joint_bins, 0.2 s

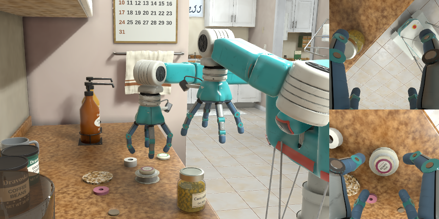R joints 101 4 -67 31 87 -94 -43, 569 25 88, 1 0 -100, 0 100 0, 78, tips 0 -46 123, 46 0 123, 0 46 123, -46 0 123. L joints 91 49 -57 105 -79 105 -13, 424 146 169, 0 0 -100, 0 -100 0, 126, tips 0 73 123, 73 0 123, 0 -73 123, -73 0 123. Torso joints 355. Camera 681 956 395, -16 -97 -20, -99 16 1

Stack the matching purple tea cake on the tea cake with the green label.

128 127 128 126 128 128 127 159 128 128 128 128 128 128 128 128 128 128 128 128 128 128 128 128 128 128 128 255 128 128 128 128 128 128 128 128 128 128 128 128 128
